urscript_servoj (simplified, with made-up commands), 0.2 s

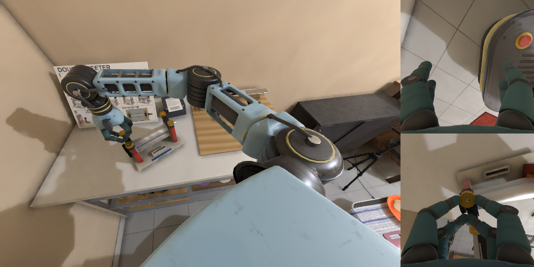R joints 88 18 -83 74 -94 95 -14, 536 -56 948, 1 1 -100, -34 -94 -1, 18, tips 18 -17 130, 19 18 131, -19 5 130, -19 -5 130. L joints -13 22 -45 43 -163 18 -57, 93 290 373, 0 0 -100, 0 -100 0, 112, tips 19 66 131, 19 -66 131, -19 -66 131, -19 66 131. Torso joints 661. Base. Head -44 52. Camera 107 -52 1355, 44 -44 -78, -70 -72 0
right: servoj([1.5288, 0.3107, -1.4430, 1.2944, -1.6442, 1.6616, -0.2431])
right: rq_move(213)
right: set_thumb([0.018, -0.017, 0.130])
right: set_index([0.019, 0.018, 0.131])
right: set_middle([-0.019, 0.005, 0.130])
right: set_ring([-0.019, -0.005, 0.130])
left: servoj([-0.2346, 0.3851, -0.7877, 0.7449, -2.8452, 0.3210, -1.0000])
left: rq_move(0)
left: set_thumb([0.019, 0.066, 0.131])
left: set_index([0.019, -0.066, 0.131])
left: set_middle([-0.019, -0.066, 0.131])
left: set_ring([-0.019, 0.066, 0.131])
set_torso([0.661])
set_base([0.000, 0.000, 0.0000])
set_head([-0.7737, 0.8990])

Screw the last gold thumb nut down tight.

right: servoj([1.5312, 0.3095, -1.4421, 1.2942, -1.6421, 1.6662, -0.2345])
right: rq_move(247)
right: set_thumb([0.018, 0.005, 0.120])
right: set_index([0.019, -0.018, 0.110])
right: set_middle([-0.019, -0.024, 0.108])
right: set_ring([-0.019, 0.025, 0.108])
left: servoj([-0.2352, 0.3850, -0.7871, 0.7450, -2.8466, 0.3203, -0.9993])
set_base([0.000, 0.000, 0.0003])
